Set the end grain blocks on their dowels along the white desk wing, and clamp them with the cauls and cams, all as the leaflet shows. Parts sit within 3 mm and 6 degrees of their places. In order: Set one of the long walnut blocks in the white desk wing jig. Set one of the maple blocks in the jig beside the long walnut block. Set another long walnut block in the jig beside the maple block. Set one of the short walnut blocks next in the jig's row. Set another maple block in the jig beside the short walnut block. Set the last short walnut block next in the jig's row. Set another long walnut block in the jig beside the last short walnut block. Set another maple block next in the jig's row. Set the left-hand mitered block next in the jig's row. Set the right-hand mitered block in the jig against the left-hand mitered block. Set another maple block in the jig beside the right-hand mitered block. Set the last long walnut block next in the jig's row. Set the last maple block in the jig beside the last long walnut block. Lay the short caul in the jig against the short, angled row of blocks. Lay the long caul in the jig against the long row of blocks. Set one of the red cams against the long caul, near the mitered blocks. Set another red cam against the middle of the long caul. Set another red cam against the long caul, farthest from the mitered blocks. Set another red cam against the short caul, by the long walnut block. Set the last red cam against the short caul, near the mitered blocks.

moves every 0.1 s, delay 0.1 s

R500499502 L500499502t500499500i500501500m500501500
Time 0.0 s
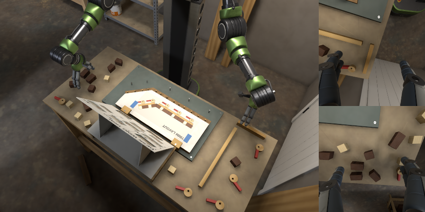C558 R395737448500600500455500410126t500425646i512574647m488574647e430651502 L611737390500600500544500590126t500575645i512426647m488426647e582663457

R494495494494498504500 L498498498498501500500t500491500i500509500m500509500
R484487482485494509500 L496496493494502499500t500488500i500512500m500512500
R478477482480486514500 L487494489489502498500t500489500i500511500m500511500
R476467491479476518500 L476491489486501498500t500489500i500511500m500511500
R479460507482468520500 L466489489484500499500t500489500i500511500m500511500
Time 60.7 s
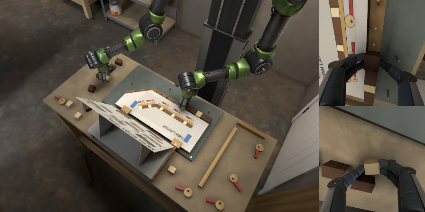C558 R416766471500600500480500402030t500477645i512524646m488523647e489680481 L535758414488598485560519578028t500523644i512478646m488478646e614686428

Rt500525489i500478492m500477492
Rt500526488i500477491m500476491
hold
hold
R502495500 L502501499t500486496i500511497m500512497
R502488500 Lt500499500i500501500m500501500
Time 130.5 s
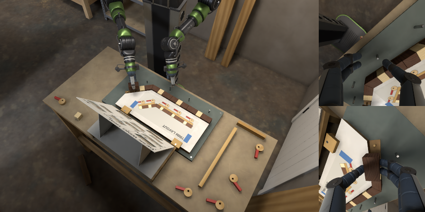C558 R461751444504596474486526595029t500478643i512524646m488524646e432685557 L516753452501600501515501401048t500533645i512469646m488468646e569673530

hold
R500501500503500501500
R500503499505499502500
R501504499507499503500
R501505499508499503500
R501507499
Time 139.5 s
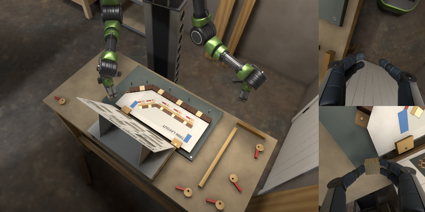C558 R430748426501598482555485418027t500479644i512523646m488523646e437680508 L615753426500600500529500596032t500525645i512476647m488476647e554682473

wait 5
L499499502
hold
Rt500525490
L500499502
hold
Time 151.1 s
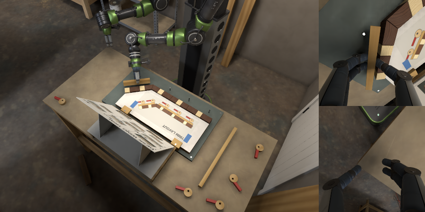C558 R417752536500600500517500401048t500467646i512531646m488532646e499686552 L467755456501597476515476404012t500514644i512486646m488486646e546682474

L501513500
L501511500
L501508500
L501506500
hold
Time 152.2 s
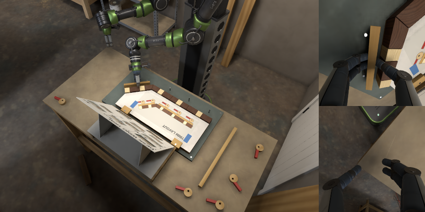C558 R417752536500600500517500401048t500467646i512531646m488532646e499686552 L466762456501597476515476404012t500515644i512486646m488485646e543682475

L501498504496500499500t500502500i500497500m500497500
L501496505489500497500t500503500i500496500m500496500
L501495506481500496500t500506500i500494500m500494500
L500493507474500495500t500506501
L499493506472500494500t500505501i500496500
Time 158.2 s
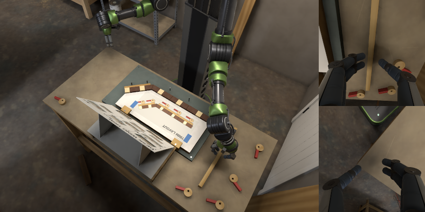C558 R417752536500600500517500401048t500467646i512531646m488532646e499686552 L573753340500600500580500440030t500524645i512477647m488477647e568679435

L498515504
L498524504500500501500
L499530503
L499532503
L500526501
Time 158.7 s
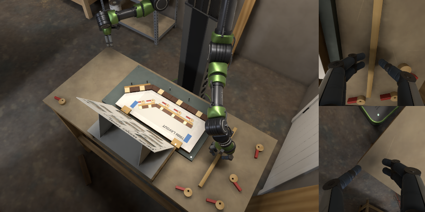C558 R417752536500600500517500401048t500467646i512531646m488532646e499686552 L572760341500600500580500440030t500524645i512477647m488477647e568679434

L500518501t500496500i500504500m500504500
L500510501t500489500i500511500m500511500
Lt500493498i500505499m500506499
Lt500498500i500502500m500502500
Lt500498499i500502499m500502499
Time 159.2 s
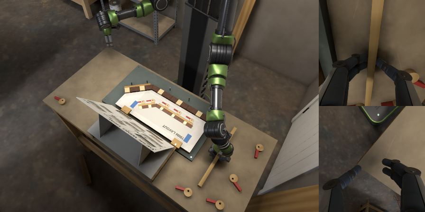C558 R417752536500600500517500401048t500467646i512531646m488532646e499686552 L572767341500600500580500440016t500517645i512483646m488484646e568678431

Lt500486495i500511496m500511496
Lt500476488i500519492m500520492
Lt500472485i500523490m500523490
hold
hold
Lm500523490
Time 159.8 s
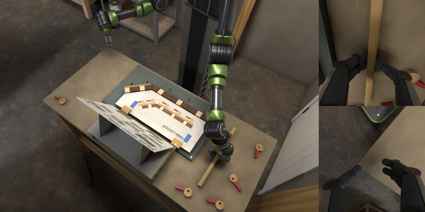C558 R417752536500600500517500401048t500467646i512531646m488532646e499686552 L572767341500600500580500440012t500514644i512485646m488485646e568678431

L500495501
L500489501
L500474502
L500460504500501500500
L496451514499505501500
L492449528499511501500
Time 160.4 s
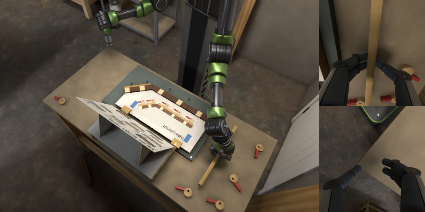C558 R417752536500600500517500401048t500467646i512531646m488532646e499686552 L572759341500600500580500439012t500514644i512485646m488485646e568679434

L482457549498520502500
L473465566496528502500
L462473577495534502500
L454477581494537502500
L446481580494538502500
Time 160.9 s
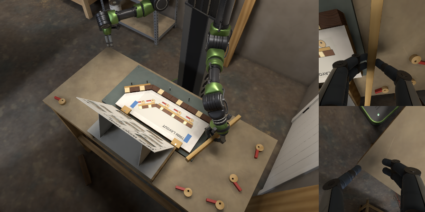C558 R417752536500600500517500401048t500467646i512531646m488532646e499686552 L563745361497600496558498419012t500514644i512485646m488485646e570686459

L441485577493539501500
L439491575493539501500t500475487m500523489
L440497575493539501500
L447503579493539501500
L456508584492539500500
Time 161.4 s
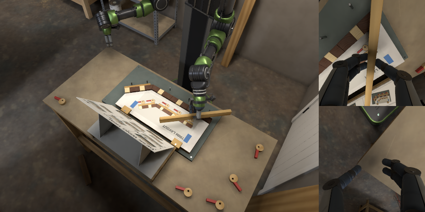C558 R417752536500600500517500401048t500467646i512531646m488532646e499686552 L541740390493599489511490401012t500514644i512485646m488485646e581684488

L471513587492539500500
L486517586491539499500
L498520577491540499500
L505521565491539498500
L506518545493530499500
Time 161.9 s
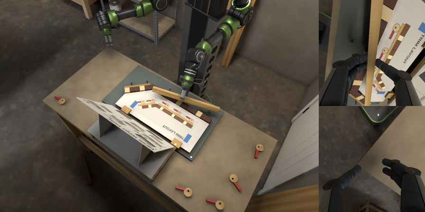C558 R417752536500600500517500401048t500467646i512531646m488532646e499686552 L532745420488598482462479410012t500514644i512485646m488485646e605675501

L504513527496520499500
L502507513
hold
L500502503
hold
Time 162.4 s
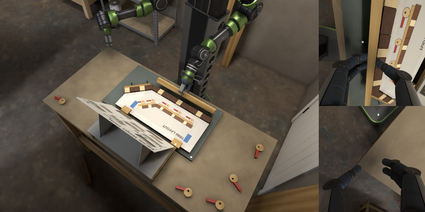C558 R417752536500600500517500401048t500467646i512531646m488532646e499686552 L533749429485597480443475422012t500514644i512485646m488485646e615669504

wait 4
Lt500476488i500523489
L501500500
hold
hold
hold
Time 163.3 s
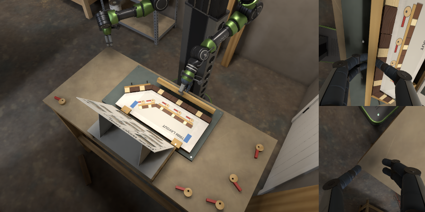C558 R417752536500600500517500401048t500467646i512531646m488532646e499686552 L533750429485597481442476422012t500514644i512485646m488485646e615669504

L501503499499500500500
L501506499498500500500
L501511499
L500515500
L500518500499500500500
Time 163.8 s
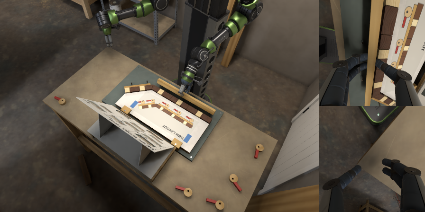C558 R417752536500600500517500401048t500467646i512531646m488532646e499686552 L533752429485597479442474422012t500514644i512485646m488485646e615670503

L500518500
L501517501
L501516501
L501514501
L500511500
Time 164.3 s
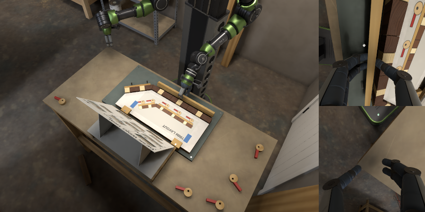C558 R417752536500600500517500401048t500467646i512531646m488532646e499686552 L533759429485597478442474423012t500514644i512485646m488485646e613671501

L500508500
L500506500
hold
L501502500
hold
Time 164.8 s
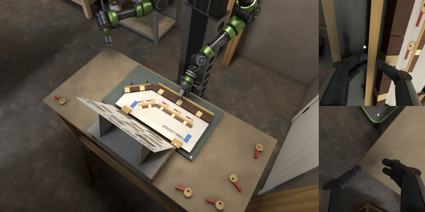C558 R417752536500600500517500401048t500467646i512531646m488532646e499686552 L533762429485597479442474423012t500514644i512485646m488485646e612672501

hold
hold
L501500501t500482492i500518492m500518492
L501500502t500494498i500506498m500506498
L502499503499500501500t500501500i500499500m500499500
L503499504498500502500t500502500i500498500m500498500
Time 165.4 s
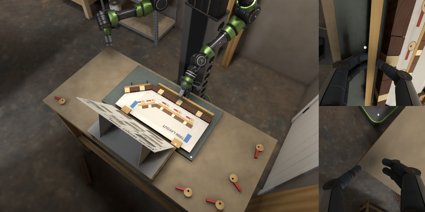C558 R417752536500600500517500401048t500467646i512531646m488532646e499686552 L533762429485597478442474423013t500515644i512485646m488485646e612672501

L504498504494500504500t500503500i500497500m500497500
L504497503491500507500t500503500i500496500m500496500
L504496503488500509500t500506500i500495500m500495500
L503495504486500510500t500506500
L502494504484501512500t500505501m500497500
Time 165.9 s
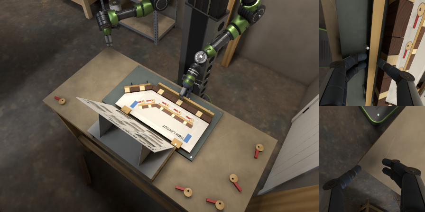C558 R417752536500600500517500401048t500467646i512531646m488532646e499686552 L535761430479593470445463425024t500521644i512479646m488480646e617670499

L500493504482501514500
L499493501485501513500
L496494498489501510500i500499500
L493496493
L491498490
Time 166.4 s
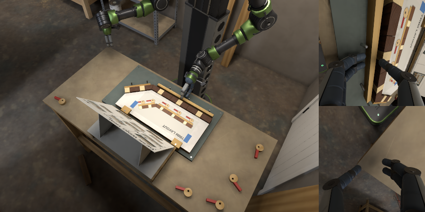C558 R417751536500600500517500401048t500467646i512531646m488532646e499686552 L534759430466582454451443434030t500524645i512478646m488478646e626668484

L490499488
L491500488
L493500490
hold
hold
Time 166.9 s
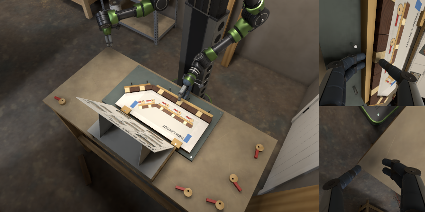C558 R417752536500600500517500401048t500467646i512531646m488532646e499686552 L531759426465581452452441435030t500525645i512477646m488477646e620670492

L501499500
L501495501
L501490502t500504500i500496500m500495500
L501479501t500510500i500489500m500489500
L499471499t500510500
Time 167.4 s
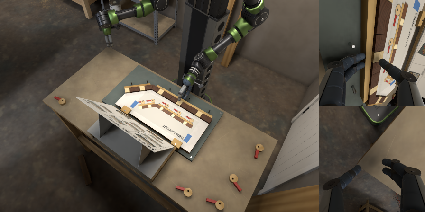C558 R417752536500600500517500401048t500467646i512531646m488532646e499686552 L531757426465581452452441435034t500526645i512475646m488475646e620670494

L493472492502497501500
L485479482505493502500
L476488466510487503500
L470493450514483504500
L476496437516479504500
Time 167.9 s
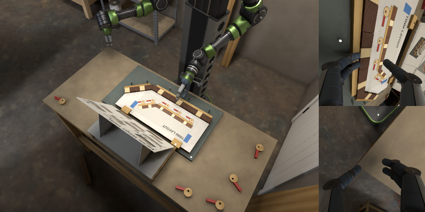C558 R417751536500600500517500401048t500467646i512531646m488532646e499686552 L526749420467583455458444428051t500535645i512466646m488466646e618670497

L490497429517477504500
L508498426518475503500
L532498427519473503500
L551498431519472502500
L568498439519470501500
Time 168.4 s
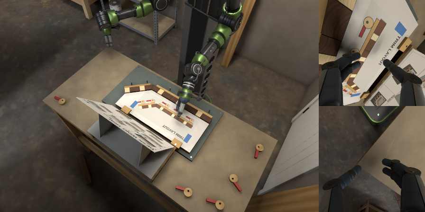C558 R417752536500600500517500401048t500467646i512531646m488532646e499686552 L527749393476591466488463408052t500535645i512466646m488466646e593680496

L578498446519469500500
L584499453519468499500
L588499458518467498500
L591499463517466496500
L592500467516466495500
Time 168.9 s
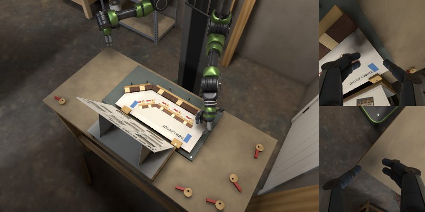C558 R417752536500600500517500401048t500467646i512531646m488532646e499686552 L556749373487597482527486405052t500535645i512466646m488466646e576685486

L593501470515466494500
L594502472514468493500
L595504474511473493500
L595505475508480494500
L594506478505488496500
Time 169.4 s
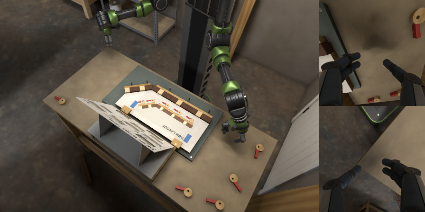C558 R417752536500600500517500401048t500467646i512531646m488532646e499686552 L592750361497600497563499422052t500535645i512466646m488466646e573686464

L591507480
L582507484501497498500
L569506487
L549504492
L532503495
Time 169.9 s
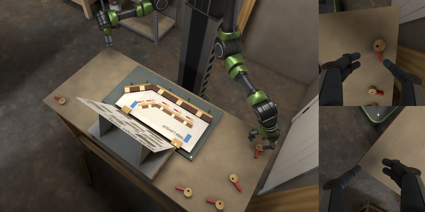C558 R417752536500600500517500401048t500467646i512531646m488532646e499686552 L624752353499600500569500427052t500535645i512466646m488466646e581683447

L518501498
L510500499
L506500500
hold
hold
